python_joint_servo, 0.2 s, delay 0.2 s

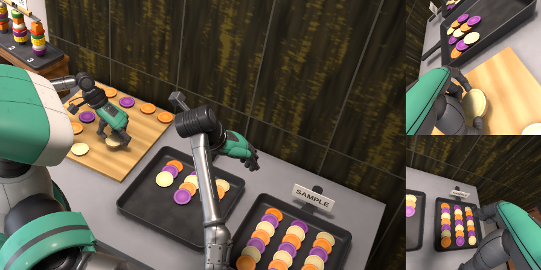R joints 102 52 -61 117 -103 103 -120, 436 -155 396, 0 0 -100, 100 0 0, 96, tips 15 -12 123, 21 106 124, 4 106 125, -13 107 122, -28 104 102. L joints -9 62 6 106 89 -65 -49, 403 354 41, 0 1 -100, -59 81 1, 30, tips 15 -16 111, 16 -78 112, 6 -43 64, -10 -41 57, -21 -41 52. Torso joints 320. Base. Camera -120 -788 1278, 44 58 -68, 85 -52 10
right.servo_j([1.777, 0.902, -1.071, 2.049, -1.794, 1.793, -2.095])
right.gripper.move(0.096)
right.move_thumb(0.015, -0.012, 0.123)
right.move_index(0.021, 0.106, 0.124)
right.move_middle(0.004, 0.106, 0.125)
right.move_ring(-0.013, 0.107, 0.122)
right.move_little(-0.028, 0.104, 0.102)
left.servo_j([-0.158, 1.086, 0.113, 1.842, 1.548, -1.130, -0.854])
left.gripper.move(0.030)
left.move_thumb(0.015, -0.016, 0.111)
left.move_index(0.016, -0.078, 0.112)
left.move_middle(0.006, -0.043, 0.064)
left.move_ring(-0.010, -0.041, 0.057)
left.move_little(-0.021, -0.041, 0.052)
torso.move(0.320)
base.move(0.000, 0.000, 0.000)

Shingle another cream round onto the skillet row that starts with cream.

left.servo_j([0.003, 1.068, -0.051, 1.924, 1.425, -1.102, -0.661])
left.gripper.move(0.015)
left.move_thumb(0.016, -0.021, 0.110)
left.move_index(0.017, -0.072, 0.110)
left.move_middle(0.006, -0.044, 0.063)
left.move_ring(-0.010, -0.042, 0.057)
left.move_little(-0.021, -0.041, 0.051)
